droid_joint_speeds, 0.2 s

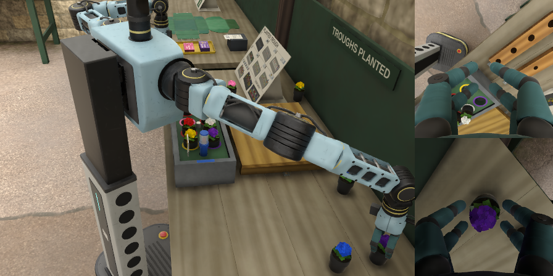R joints 88 79 -122 49 -66 56 -52, 387 -705 80, 13 -8 -99, -96 -28 -10, 51, tips 19 -33 131, 19 34 132, -19 34 131, -19 -34 131. L joints 96 98 -88 129 -85 97 53, 334 377 251, 0 0 -100, 93 37 0, 16, tips 18 16 131, 19 -16 131, -19 -16 131, -19 16 131. Torso joints 745. Base. Camera -383 -895 862, 49 64 -59, 80 -59 2

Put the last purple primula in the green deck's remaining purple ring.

[-0.21, -0.09, 0.02, -0.12, 0.19, -0.11, -0.09, 0.62, 0.000, 0.012, 0.000, 0.000, -0.010, 0.000, 0.000, -0.012, 0.000, 0.000, 0.012, 0.000, 0.00, 0.01, 0.00, 0.01, 0.00, 0.00, 0.00, 0.85, 0.000, 0.000, 0.000, 0.000, 0.000, 0.000, 0.000, 0.000, 0.000, 0.000, 0.000, 0.000, 0.000, 0.000, 0.000, 0.00]
